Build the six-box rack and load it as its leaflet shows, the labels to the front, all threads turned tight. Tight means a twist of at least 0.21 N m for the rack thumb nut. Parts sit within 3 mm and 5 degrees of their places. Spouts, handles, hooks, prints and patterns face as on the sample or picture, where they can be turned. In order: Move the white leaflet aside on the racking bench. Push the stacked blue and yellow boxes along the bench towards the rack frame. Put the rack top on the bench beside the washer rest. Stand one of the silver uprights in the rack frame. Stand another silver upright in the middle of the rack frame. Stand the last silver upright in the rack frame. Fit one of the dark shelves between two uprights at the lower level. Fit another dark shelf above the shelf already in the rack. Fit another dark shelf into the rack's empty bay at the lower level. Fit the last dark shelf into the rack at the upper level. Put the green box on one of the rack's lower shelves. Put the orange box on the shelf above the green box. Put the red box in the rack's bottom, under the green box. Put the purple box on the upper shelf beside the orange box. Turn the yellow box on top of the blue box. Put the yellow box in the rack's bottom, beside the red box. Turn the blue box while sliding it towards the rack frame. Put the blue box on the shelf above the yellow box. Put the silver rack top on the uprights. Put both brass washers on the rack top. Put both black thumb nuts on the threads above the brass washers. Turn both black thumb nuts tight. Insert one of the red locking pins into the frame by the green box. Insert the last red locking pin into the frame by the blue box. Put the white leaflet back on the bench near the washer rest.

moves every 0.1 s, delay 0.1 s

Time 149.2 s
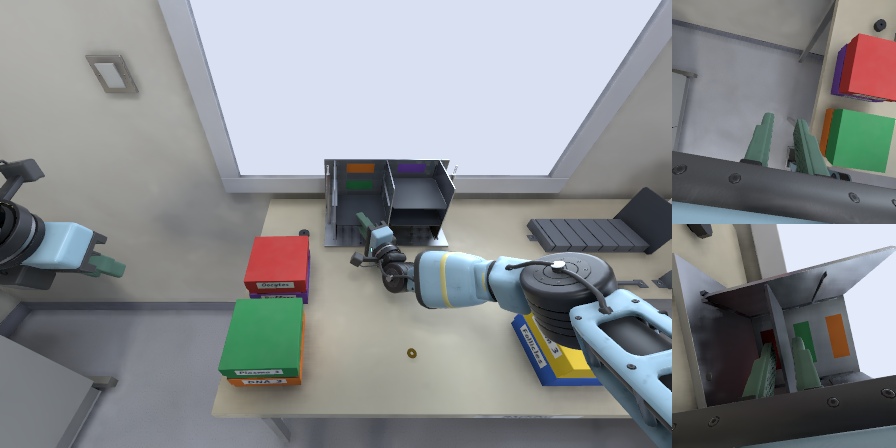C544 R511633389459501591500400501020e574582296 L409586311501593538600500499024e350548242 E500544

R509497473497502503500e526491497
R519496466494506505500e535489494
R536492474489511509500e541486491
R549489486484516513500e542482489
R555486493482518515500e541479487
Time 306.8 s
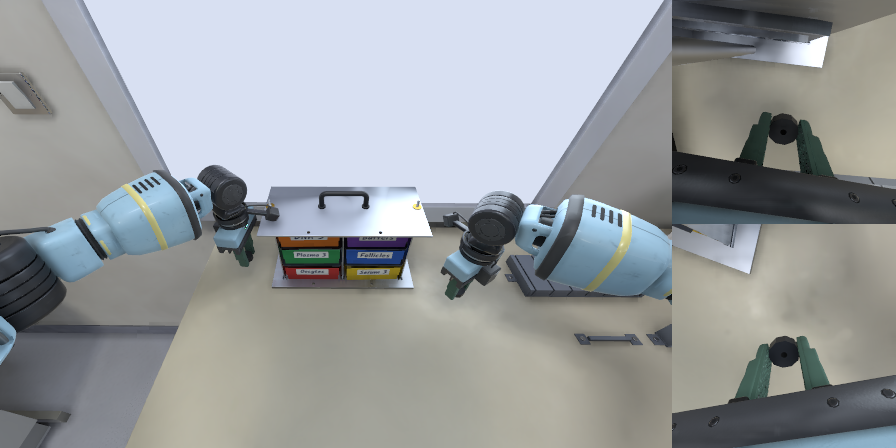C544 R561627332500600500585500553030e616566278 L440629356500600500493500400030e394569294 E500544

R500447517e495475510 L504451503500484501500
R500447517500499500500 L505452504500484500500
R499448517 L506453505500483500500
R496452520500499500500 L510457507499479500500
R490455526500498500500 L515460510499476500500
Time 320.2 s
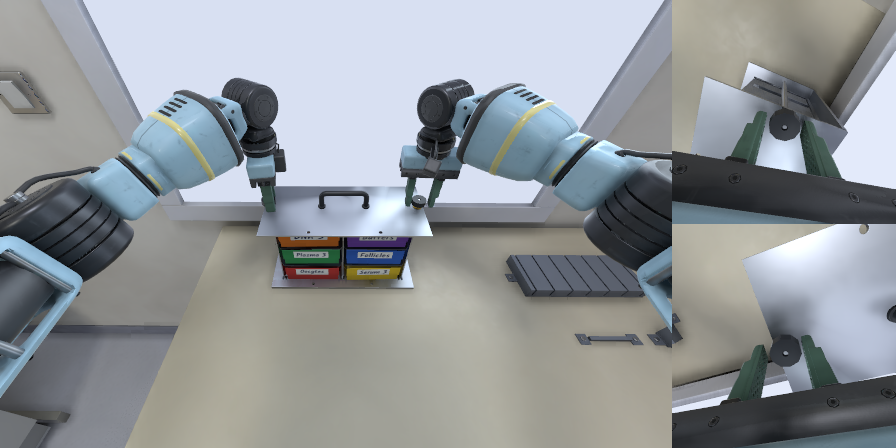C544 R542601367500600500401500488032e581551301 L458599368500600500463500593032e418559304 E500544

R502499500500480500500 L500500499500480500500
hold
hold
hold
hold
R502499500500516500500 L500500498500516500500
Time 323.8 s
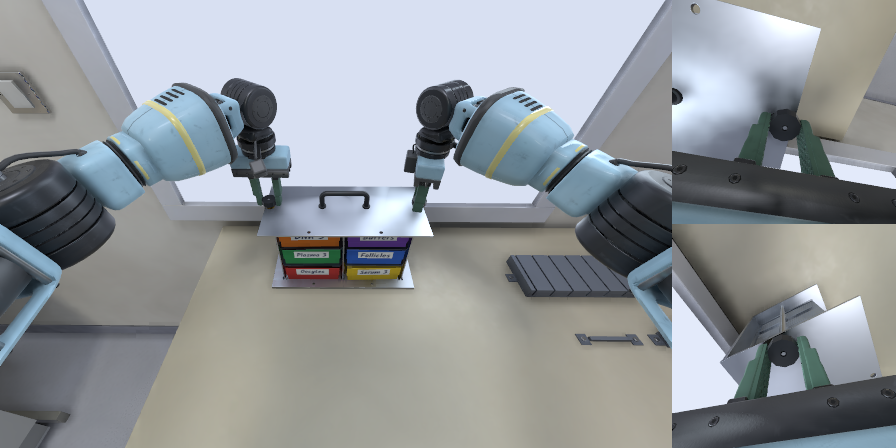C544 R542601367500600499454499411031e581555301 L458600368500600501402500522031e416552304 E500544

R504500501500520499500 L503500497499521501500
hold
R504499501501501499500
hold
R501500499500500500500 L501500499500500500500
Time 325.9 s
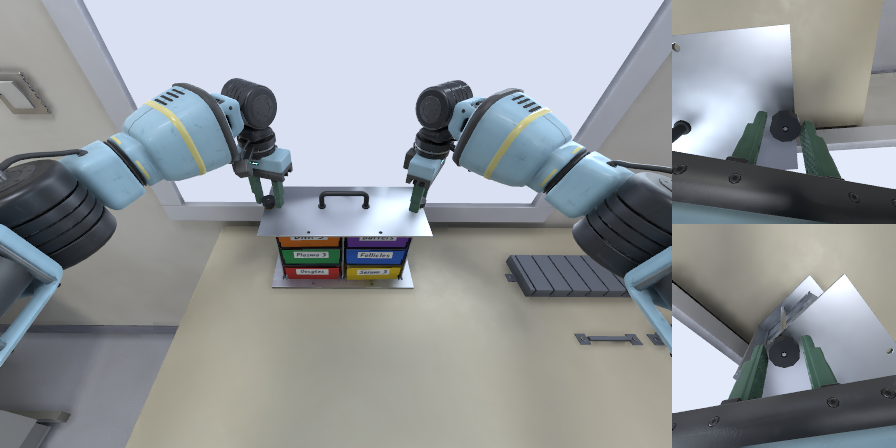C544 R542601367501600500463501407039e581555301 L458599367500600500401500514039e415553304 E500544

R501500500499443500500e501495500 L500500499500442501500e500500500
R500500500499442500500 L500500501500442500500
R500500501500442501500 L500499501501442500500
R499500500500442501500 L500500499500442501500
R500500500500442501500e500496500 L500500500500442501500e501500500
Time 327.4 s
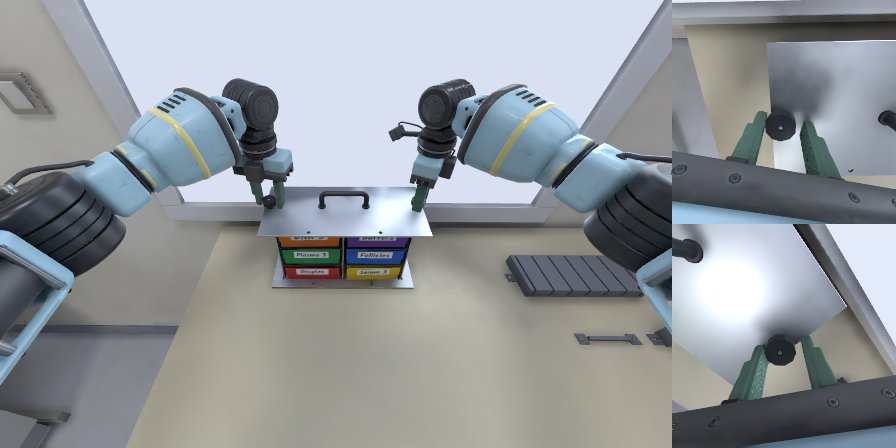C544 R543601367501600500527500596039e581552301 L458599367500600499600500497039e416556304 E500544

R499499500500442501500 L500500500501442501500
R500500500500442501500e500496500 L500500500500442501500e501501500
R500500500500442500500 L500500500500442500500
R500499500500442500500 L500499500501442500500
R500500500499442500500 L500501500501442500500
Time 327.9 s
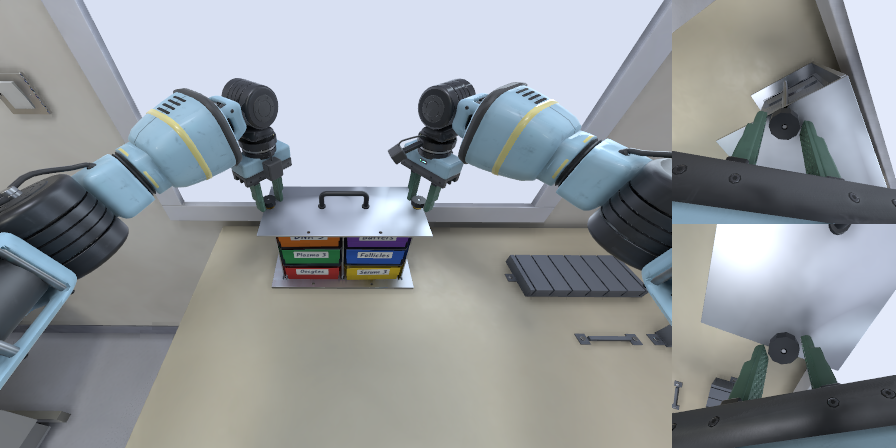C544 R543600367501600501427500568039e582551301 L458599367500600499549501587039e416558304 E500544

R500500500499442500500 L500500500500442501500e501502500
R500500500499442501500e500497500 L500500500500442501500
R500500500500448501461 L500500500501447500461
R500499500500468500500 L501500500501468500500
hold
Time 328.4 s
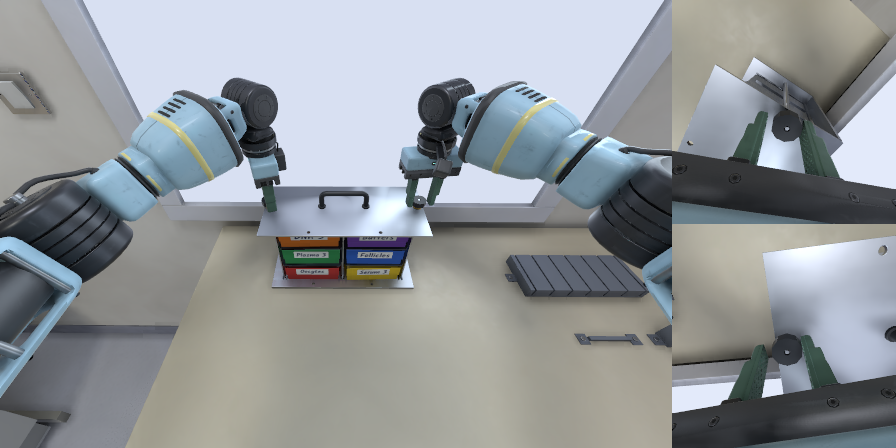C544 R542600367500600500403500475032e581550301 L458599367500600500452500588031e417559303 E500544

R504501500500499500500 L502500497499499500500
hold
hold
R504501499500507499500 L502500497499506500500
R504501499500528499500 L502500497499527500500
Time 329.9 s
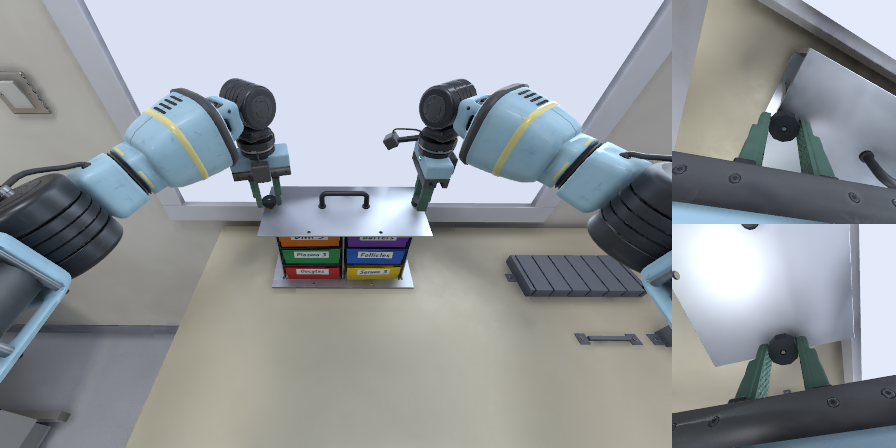C543 R543601367500600501524499597030e582552301 L457599367500600500600500501031e415556304 E500544

R501501502500559499500e498500501 L503500499498560500500
R501501503500559499500 L504500499499560500500
R502501503500559499500 L504500499499560500500e500495501
R502501503501559499500 L504500498499560500500e501495501
R502501504501558499500 L504500498499560500500e501496500
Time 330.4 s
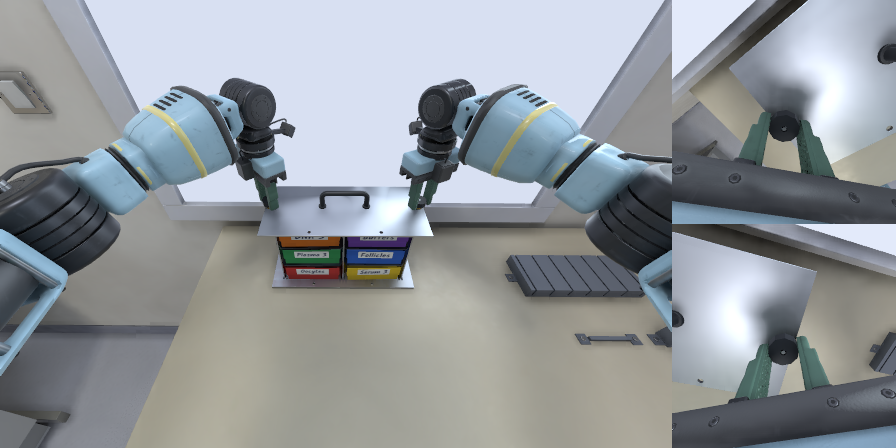C543 R542600366500600500597500523030e582553301 L457599367500600500548500412031e415554304 E500544

R503501504501558499500 L504500498499560500500e501496500
R503501504501559498500 L505500498499560500500e501497501
R504501504501559498500 L505500498498560500500e502498500
R504501504501559498500 L505500497498560500500e501498501
R505501504501559498500 L504500497498560500500e501498500
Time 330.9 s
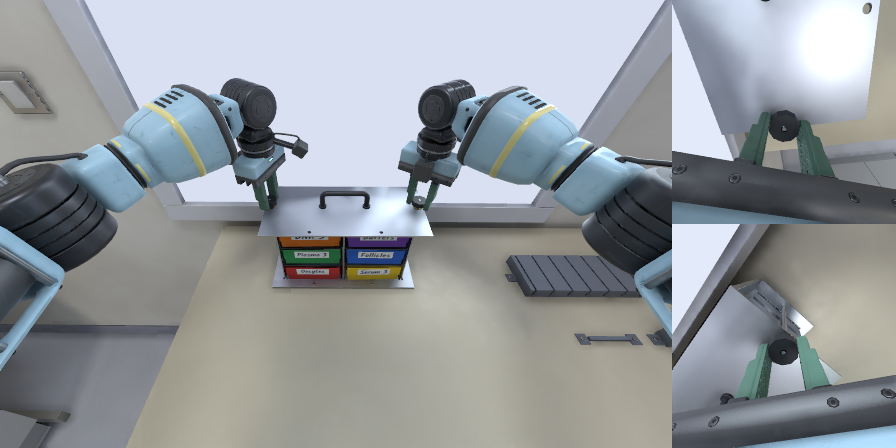C543 R542600366499600500566501425030e582554301 L457599368500600501445500416031e415553304 E500544

R505500503500558497500 L504500497498560500500e501498500
R506500503500558497500 L504500497498560500500
R506500502500559498500 L504500496498560500500
R506500502500559498500e498500500 L504500496498560501500
R506500501500553498500e498498501 L503500496498555501500
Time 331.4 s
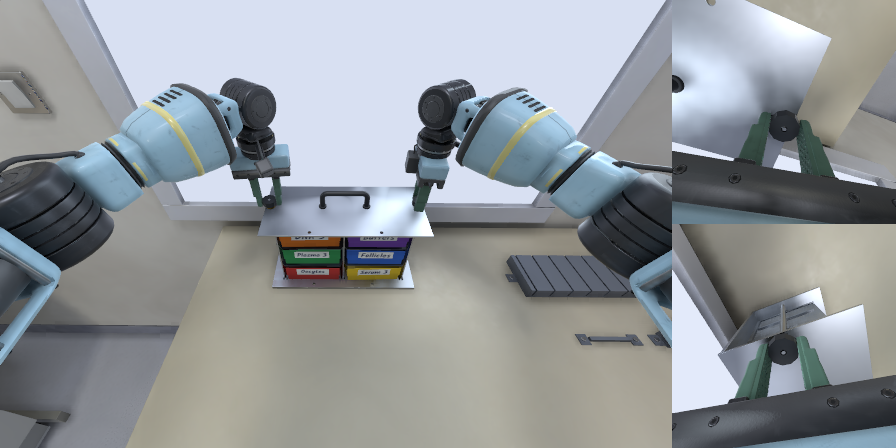C544 R542601367499600501465500406030e582555300 L458599368500600501400500510031e415553304 E500544

R506500501500532498500 L503500496498533501500
R506500501499512498500 L503500496498513501500
hold
hold
R501500500500500500500 L501499500500500500500
hold
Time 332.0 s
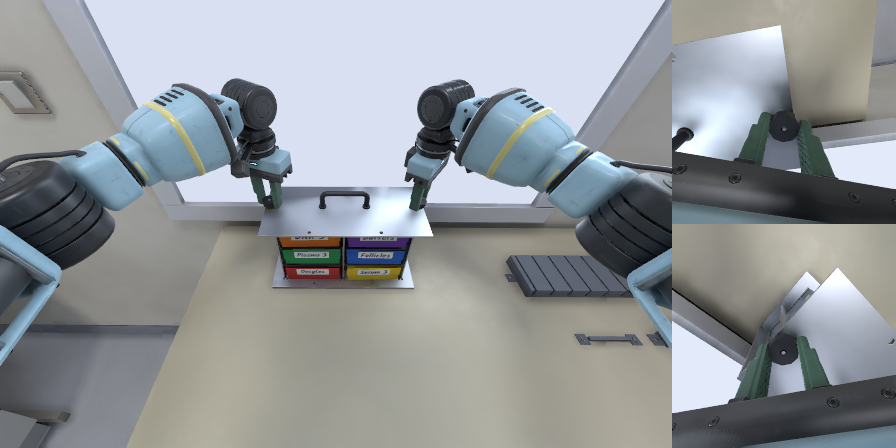C544 R542601367499600501439500420030e581555301 L458600368500600500407500538031e415552304 E500544

hold
hold
R500500500500500500500 L500500500500500500500
hold
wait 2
R500500500500500500510 L500500500500500500510
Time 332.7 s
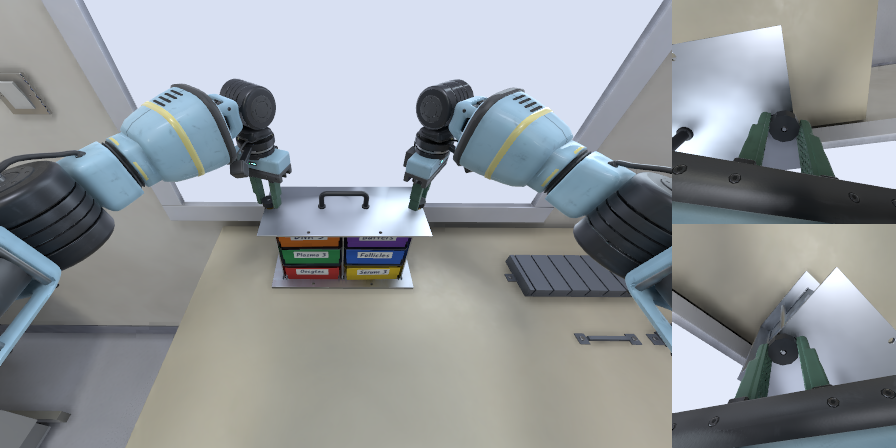C544 R541601367499600501439500421030e581555301 L457600368500600500407500537031e415552304 E500544

L500500500500500500508
hold
R500500500
R500500500500499500500 L500500500
R502500500500483499500 L501500499499485501500
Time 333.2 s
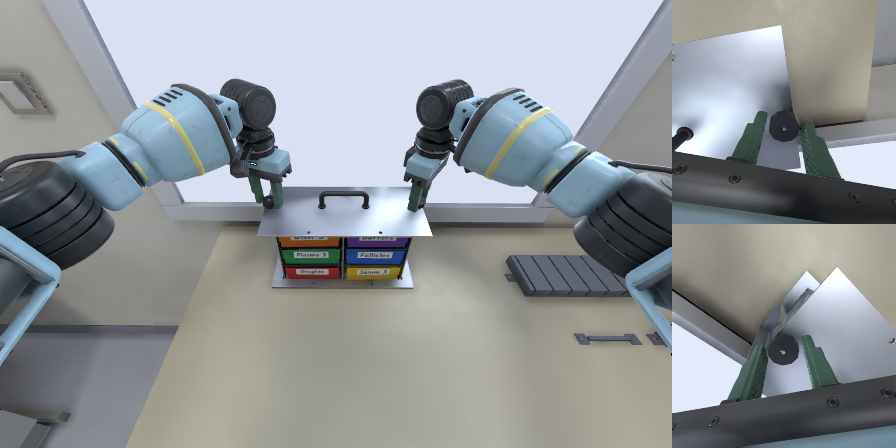C544 R541601367499600501439500421040e581555301 L457599368500600500407500537039e415552304 E500544

R504500500500462499500 L502500497499464501500
R504500500500450500500 L503500497500450500500
R502500500499445500500 L501500499500444500500
R500500500499442500500e500495500 L500500500500442500500e500499500
R500500500500441500500 L500500500500442501500
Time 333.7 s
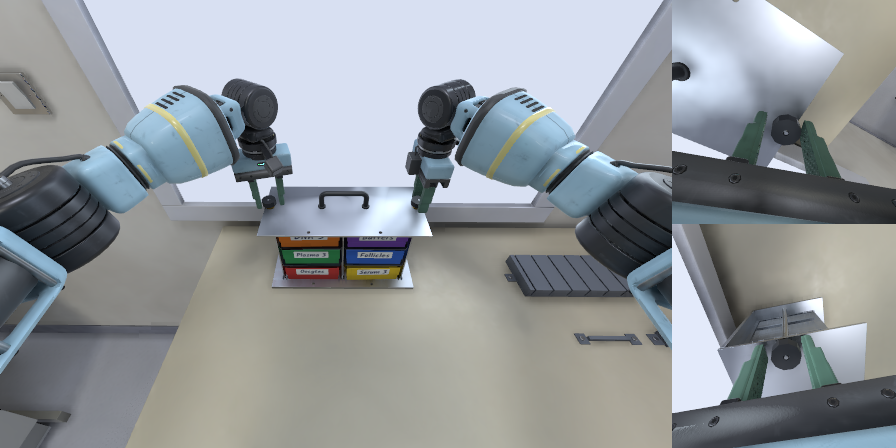C544 R543601367501600500524500403040e581554301 L458600367500600499412500452039e415553304 E500544

R501500500500442500500 L500500500501442501500
R500500500499442501500 L501500500501442500500
R499500500499442501500e499496500 L499500500500441500500
R499500500500442500500 L499500500500442500500
R500500500500442500500 L500500500500442501500e500500500
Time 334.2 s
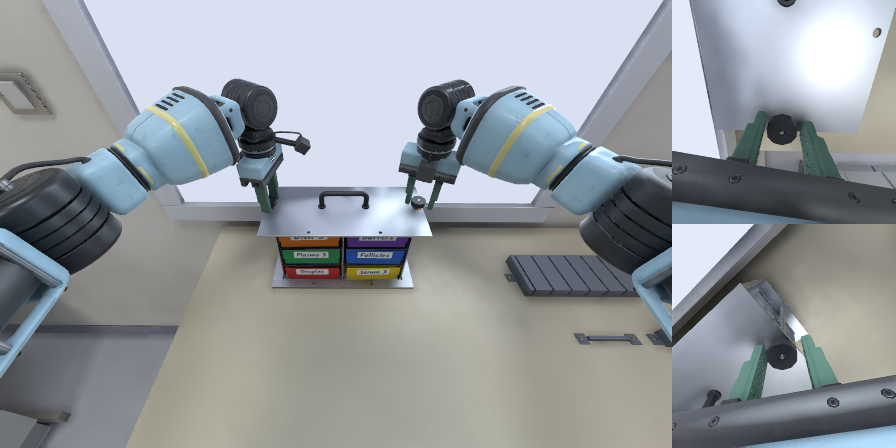C544 R543601368501600501597500476040e581553301 L458599367500600499502499400039e416555304 E500544

R501501500499442500500 L500501499500442501500
R501500500499442500500e500497500 L500500500500442501500
R500498501500442501500 L500499500501442500500
R500500500500442501500 L500500500501442500500
R500501499499442500500 L500501499500442500500e501502500
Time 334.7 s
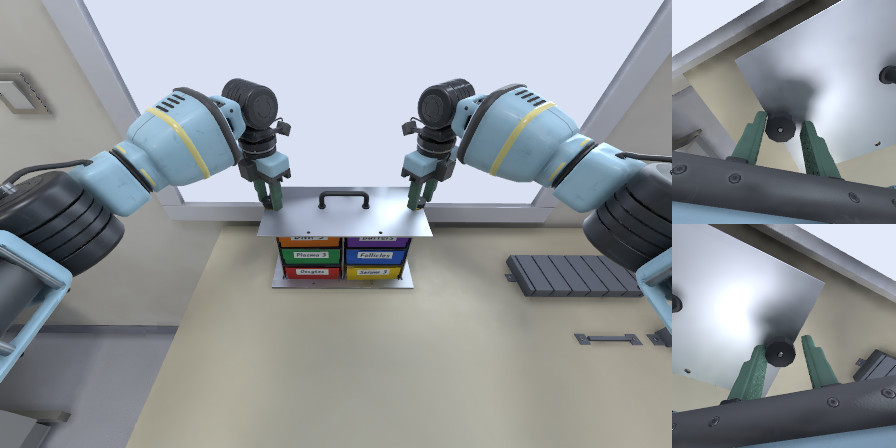C544 R543601367500600501566499575040e582552301 L458599367500600500589500455039e416556304 E500544

R500500500499442500500 L501500499500442500500
R500500500500442501500e501496500 L500500500500442501500
R500501500500442501500 L500501500500442501500
R500500500500441500500 L500499500501441501500
R500500500500441500500 L500499500501441500500e499502500
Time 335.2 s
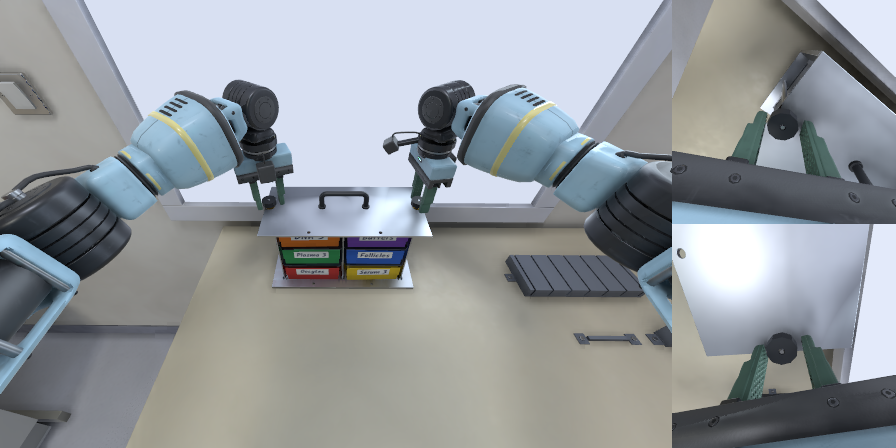C544 R543601368501600500464500593040e581552301 L458600367499600499581501559039e417558304 E500544

R500500500500442500500 L500501500500442500500
R500499500500442500500e501496500 L500500500500442500500
R500499500499442501500 L500500500500442501500
R500500500499442501500 L500500500501442501500
R500501500500442500500 L501501500501442501500e499503500
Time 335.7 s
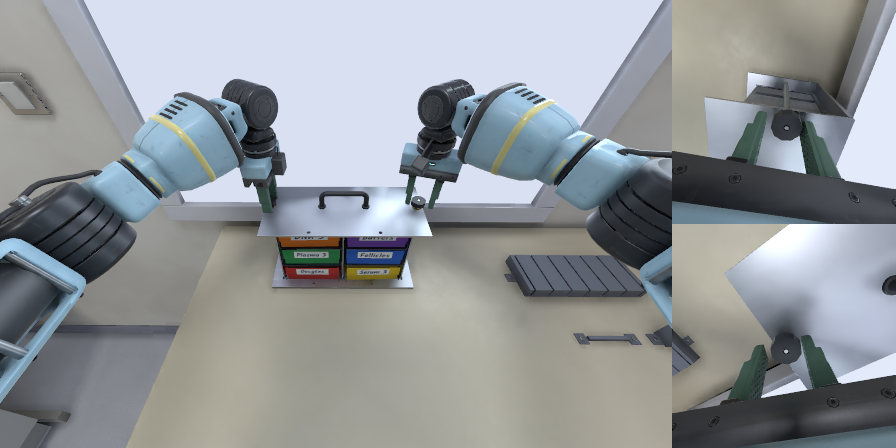C544 R543601368500600500401500512040e581551301 L458600367500600499486501599039e418560304 E500544

R500500500500454500460 L500500500501455500461
R500499500500478500500 L499499500500478500500
hold
hold
hold
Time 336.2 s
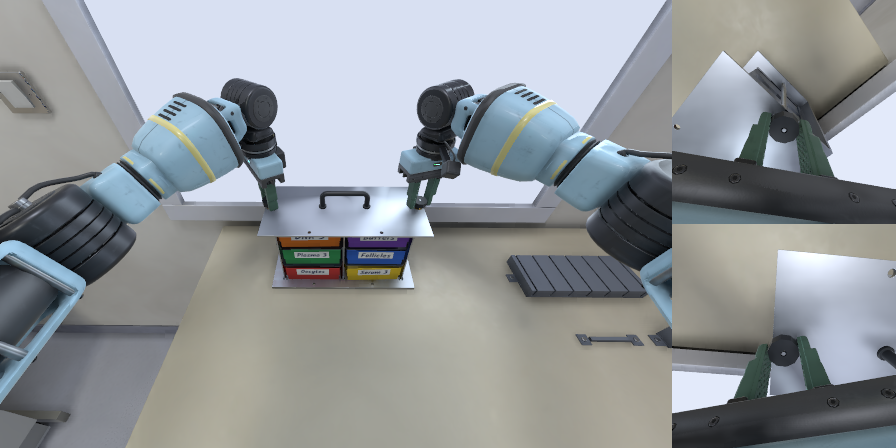C544 R542601367500600500404500471031e582551300 L458599367500600500447500585030e418560303 E500544

hold
R504499500500514500500e501496499 L503499497499513500500
R504499500500537499500e500496499 L503499497499536500500
R504499500501553499500e501499500 L503499497499554500500
R503499500501559499500e501501500 L503499497499560499500
R503499500501560499500 L503499497499560499500
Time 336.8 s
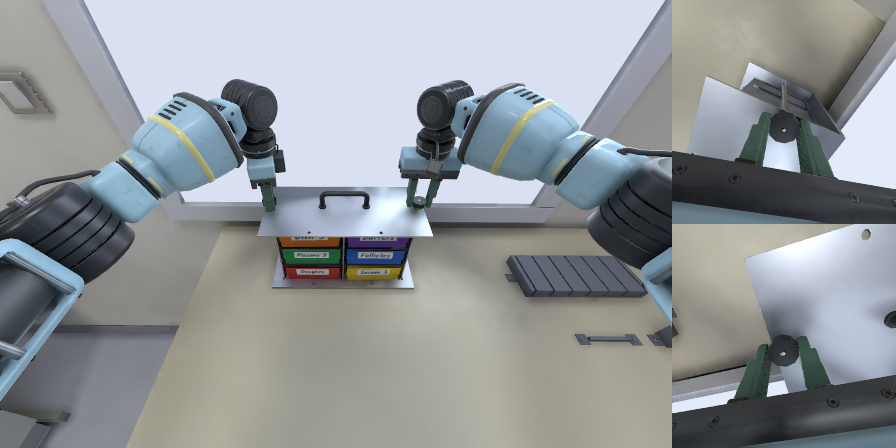C544 R542601367500600500403500526031e582551301 L458600367500600500500500600030e417559304 E500544

R503499500500559499500 L503499498499560499500
R503499500500559498500 L503499498498560500500
R502499500500560498500e498498500 L503499498498560500500
R502499501500560499500 L503499498498560500500
R502499501500559499500 L503499498498560500500
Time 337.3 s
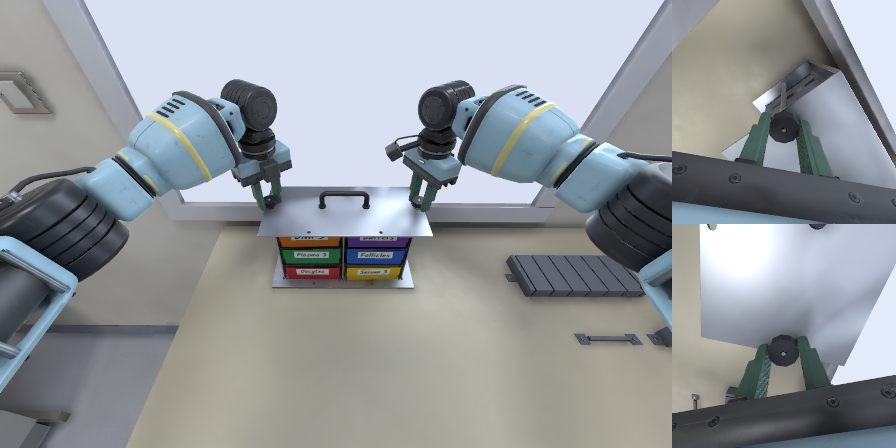C544 R543601367500600501478500597031e582552301 L457600367500600501589500546030e416558304 E500544

R502499501500560499500 L503499498498560500500e501493501
R502499502500560499500 L503499498498560500500
R502499502500560499500e498498501 L503499498498560501500
R502499503501560499500 L503499498498560501500
R502499503501552499500 L504499498498552501500
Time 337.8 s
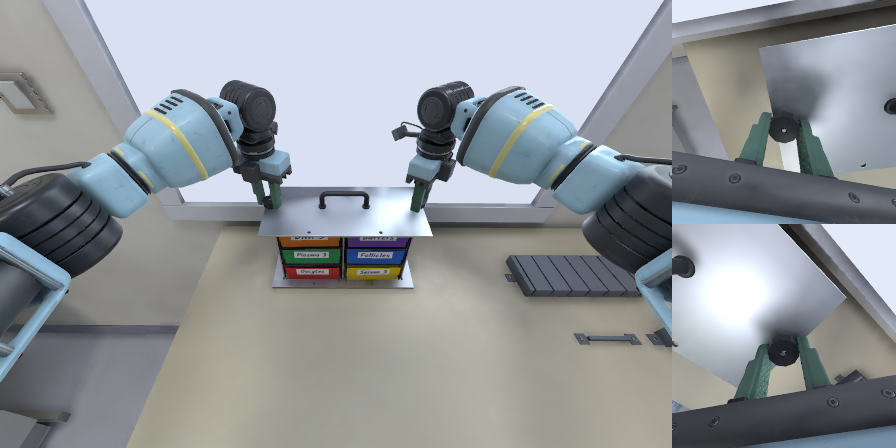C544 R543601367500600500576500565031e582552301 L457600367500600500582500443030e415556304 E500544

R502499503501536499500 L504499498499536500500
R503499503501525499500 L504499498499525500500
R503499504502521499500 L504499498499522500500
R503499504502521499500 L504499498499521500500
R503499504501521499500 L504499498499521500500
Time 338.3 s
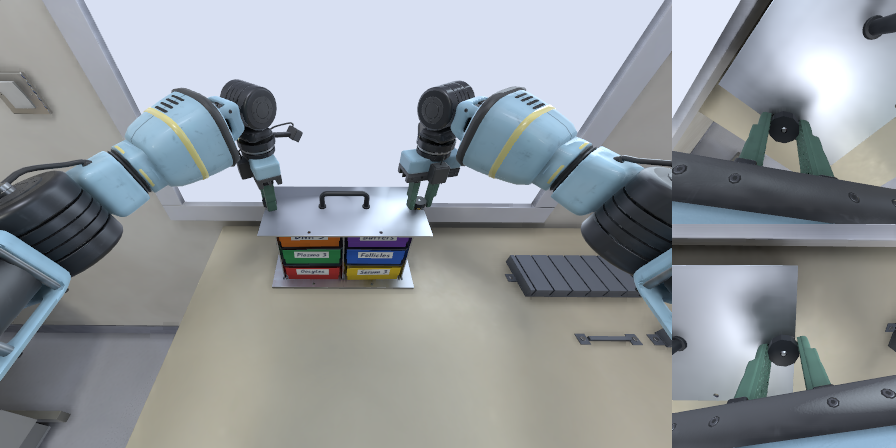C544 R542601366500600499599500515031e582554301 L457600368500600500539500408030e416556304 E500544

R503499504501530498500e499496500 L504499498499530500500e500495500
R503499504502545498500e500497500 L504499498499545500500e500494500
R504499504502556498500e500499500 L504499498499556500500
R504499504501559498500e499500500 L504499498499560500500
R504499503501560498500e499501500 L504499497498560500500
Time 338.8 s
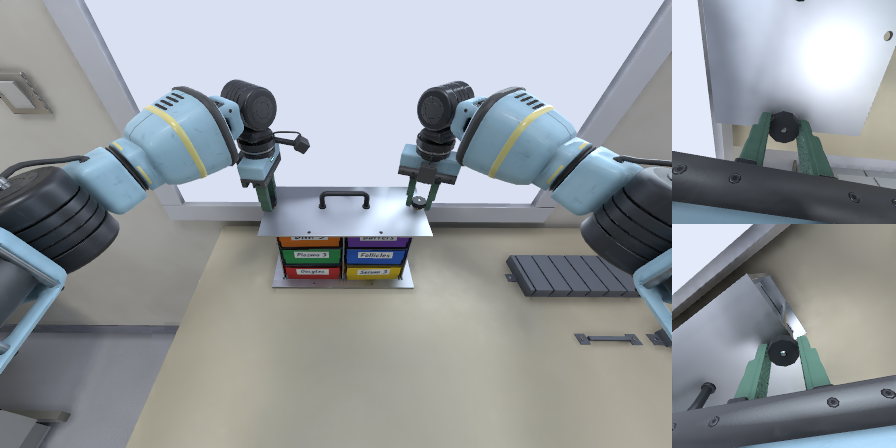C544 R542601367499600499583500445031e582554301 L457600368500600500467500406030e415554304 E500544

R505499503501561498500e499501500 L504499497498560500500
R505499503501561498500e499500500 L504499497498561500500
R505499503500560498500 L503499497498561500500
R505499502500560498500 L503499497498560500500
R505499502500560498500 L503499497498560501500
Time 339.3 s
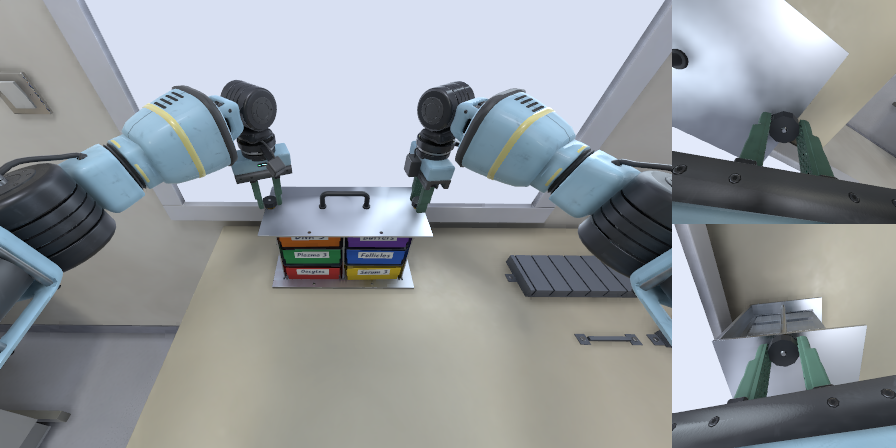C544 R542601367499600500490500401031e582555301 L458600368500600501401500486030e415553304 E500544

R505499501500547498500 L503499497498547501500
R505499501500524499500 L503499497498523501500
hold
L503499497499503501500
hold
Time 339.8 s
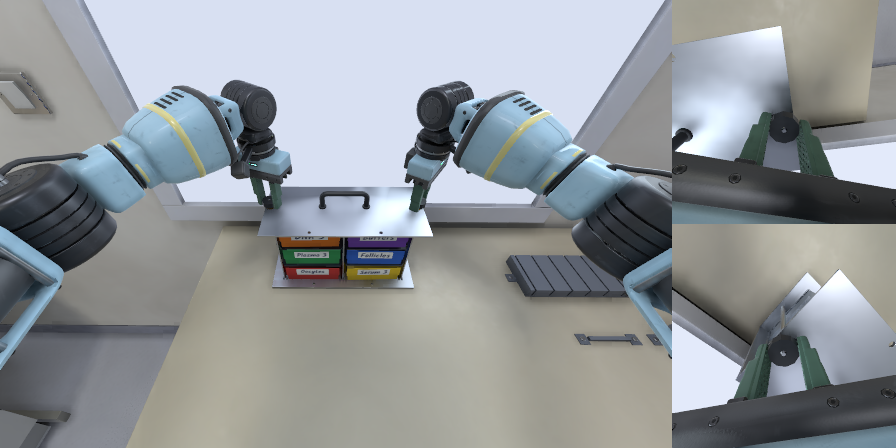C544 R542601367500600500441500419031e581556301 L458600368500600500407500537030e415553304 E500544

hold
R501500499500500500500 L501499499500500500500
hold
hold
hold
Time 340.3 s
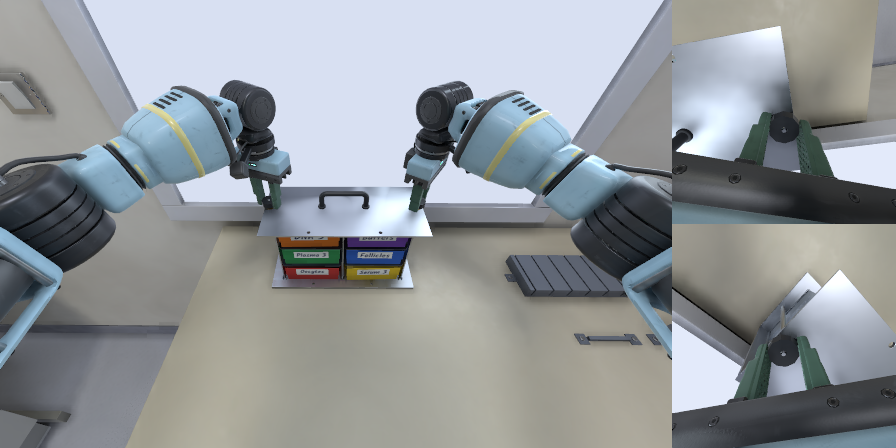C544 R542601367500600500442500419031e580556301 L457600368501600500407500538030e415553304 E500544

R500500499500500500500 L500500499500500500500
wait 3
R500500499500501500510 L500500499500500500510
R500500499500501500508
L500499500
R500500501500500500500
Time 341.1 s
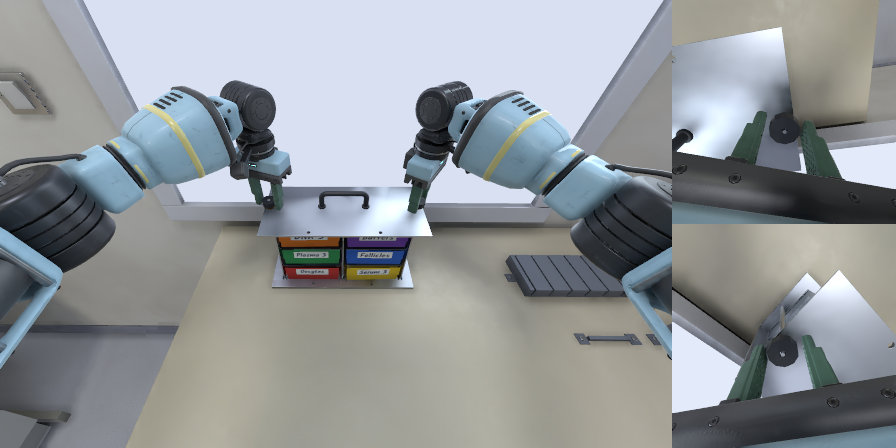C544 R541601367500600500441500419039e580556301 L457600367500600500407500537040e415553304 E500544

R501500501500496499500 L500500500499496500500
R504499501500477499500 L502499499499477501500
R505498500500456499500 L504499498500456501500
R504498500500446500500 L503499498501446501500
R501499500499443500500e501495500 L501500499500443501500e501500500
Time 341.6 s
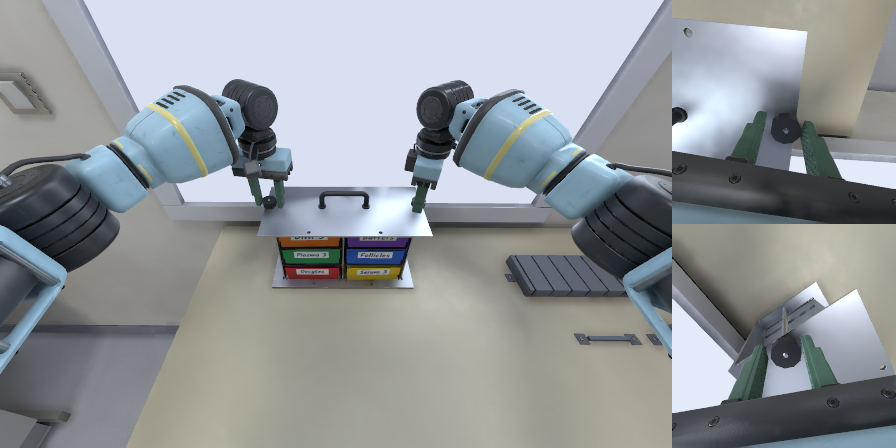C544 R543601367501600500481501402039e581556301 L458600367500600499400500494040e416554304 E500544

R500500500499442500500 L500500500500441500500
R500500501499442501500 L500500500501442501500
R500500500499441501500 L499500500501442501500
R500500500499441501500e501495500 L500500500501442500500
R500500500499442500500 L500500500500441500500e501500500
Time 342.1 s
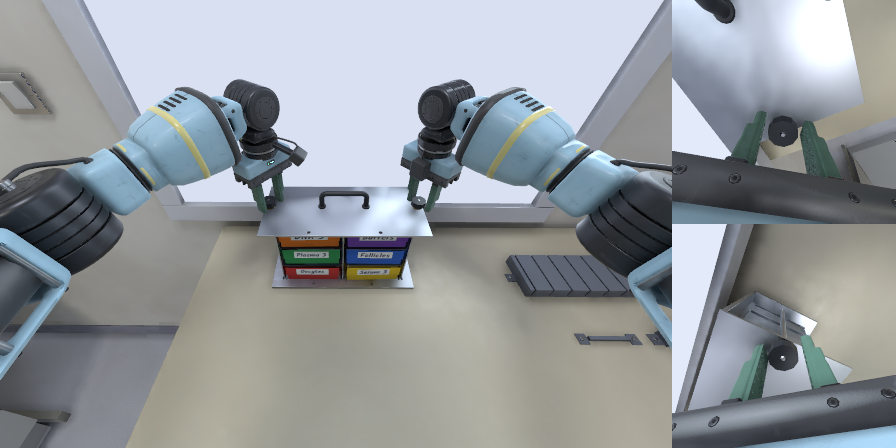C544 R543601367501600500578499438039e581554301 L458600367499600499459499409040e416556304 E500544

R500500500500442500500 L500500500500442500500
R500500499499442500500 L500499500501442501500
R501500499499442500500 L500500500501442501500
R501500500499442500500 L500500500501442501500e501501500
R501500500499442501500 L500500500500442500500
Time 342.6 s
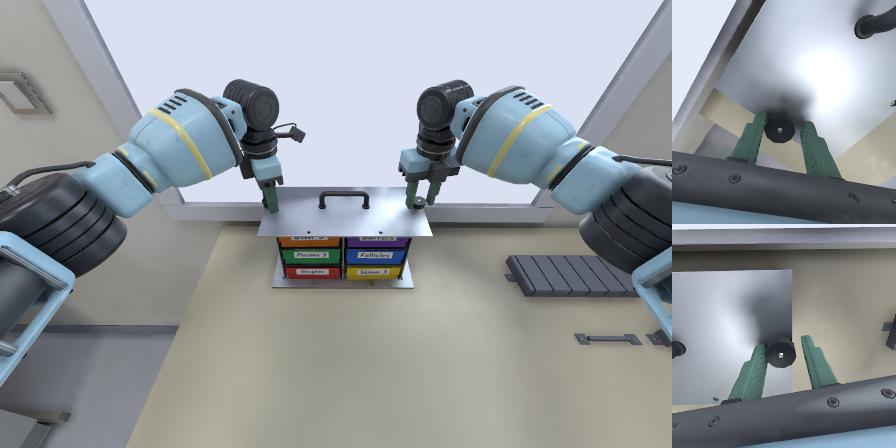C544 R543601367501600501591499540039e581553301 L458600367499600499561500421040e417557304 E500544

R501500500499442500500e501496500 L500500499500442500500
R501500500499442500500 L501500499500442500500
R500499500499442500500 L501500500501442501500
R500499500499442501500 L501500500501442501500e501501500
R500500500500442501500 L500500499501442500500
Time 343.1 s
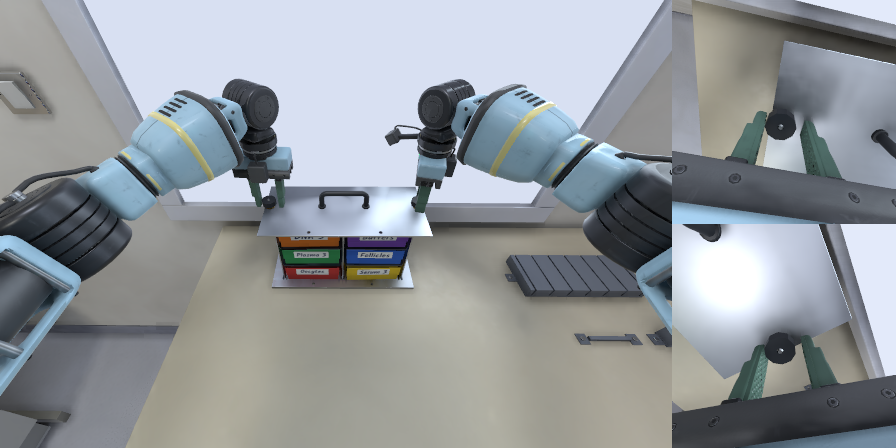C544 R543601367501600500507500600039e581552301 L458599367499600499598501517040e417558304 E500544

R500500500500442501500e502496499 L499500500501441500500
R499500500499442500500 L500500500500442500500
R500500500499442500500 L500500500500442500500
R500501500499442501500 L500501500501442501500
R500500500500441501500e502497500 L500500500501441501500e501502500
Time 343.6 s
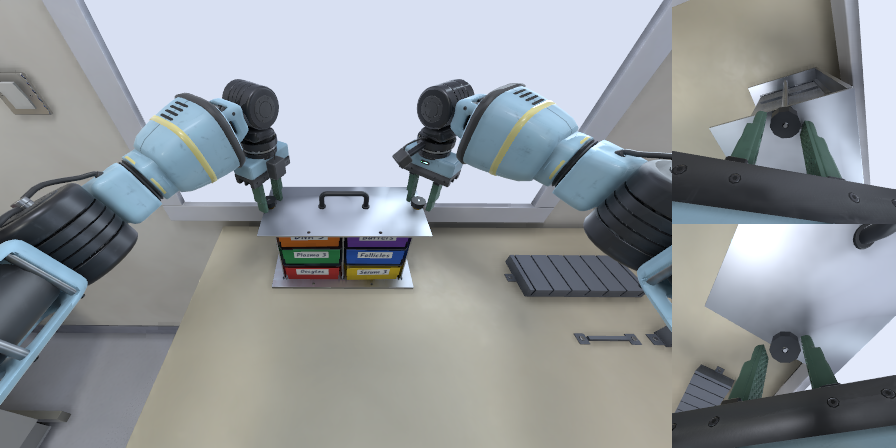C544 R543601367501600500415501553039e581552301 L458600367500600499530501595040e418561304 E500544

R500499500500441500500 L501499500501442501500
R500499500500446500461 L500499500501446501460
R501500500499466500500 L500501500500466500500
hold
L502500496499498500500
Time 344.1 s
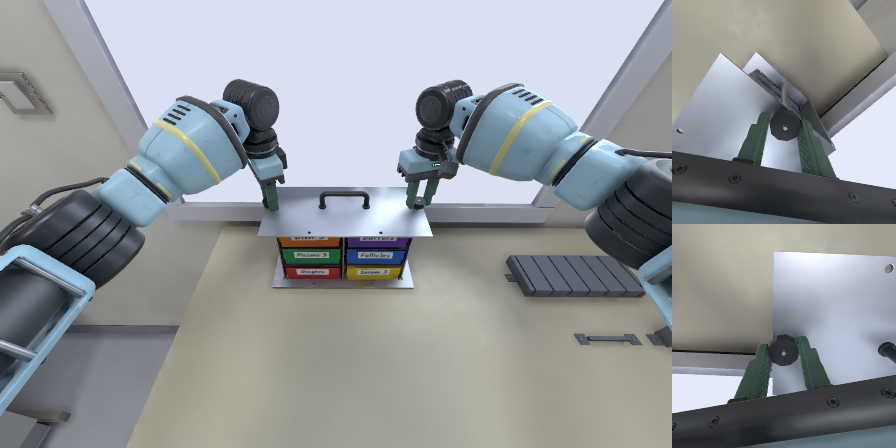C544 R542601367501600500404501470030e581551301 L458600368499600500448500586030e420562304 E500544

hold
hold
R505500500500505500500 L502500496499505500500
R505500500501525500500 L502500496499525500500
R505500500501547499500e502499500 L502500496499547500500
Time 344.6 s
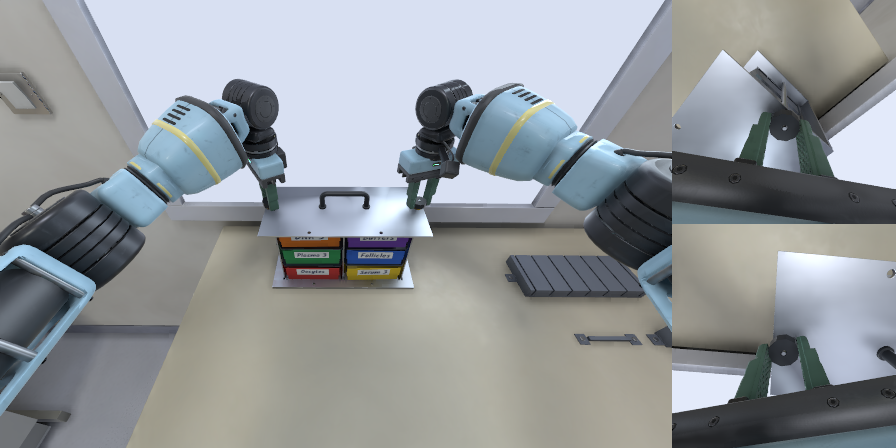C544 R542601367501600500403501476030e582551301 L458600368499600500453500588030e419562303 E500544

R505500500501557499500e501499500 L502500497499558500500
R504500500501560498500 L502500497498560500500
R504500500500560498500 L502500497498560500500
R504500500500560498500e500500501 L502500498498560500500e498493501
R504500500500560498500e500499500 L502500498498560500500
